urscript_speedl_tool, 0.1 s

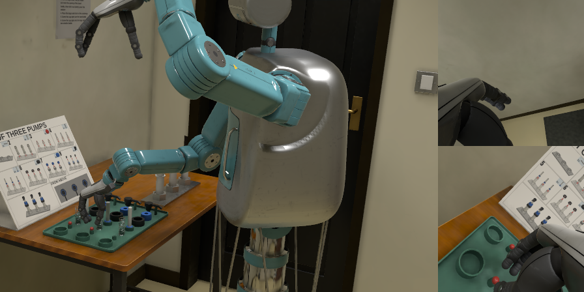R -334 712 1699, 0 100 0, -92 0 40, 20, tips 15 29 124, 21 64 126, 4 64 125. L -221 156 1294, 0 100 0, 99 0 11, 96, tips 15 12 123, 21 -106 124, 4 -106 125. Base. Camera 761, 2 26 97, 100 -7 0

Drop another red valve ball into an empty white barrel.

speedl(in_tool([-0.001, 0.001, 0.009, 0.00, 0.00, 0.00]), a=5) # right
rq_move(202) # right
set_thumb([0.000, 0.000, 0.000]) # right
set_index([0.000, 0.000, 0.000]) # right
set_middle([0.000, 0.000, 0.000]) # right
speedl(in_tool([0.000, 0.000, 0.000, 0.00, 0.00, 0.00]), a=5) # left
rq_move(0) # left
set_thumb([0.000, 0.000, 0.000]) # left
set_index([0.000, 0.000, 0.000]) # left
set_middle([0.000, 0.000, 0.000]) # left
set_base([0.000, 0.000, 0.00])
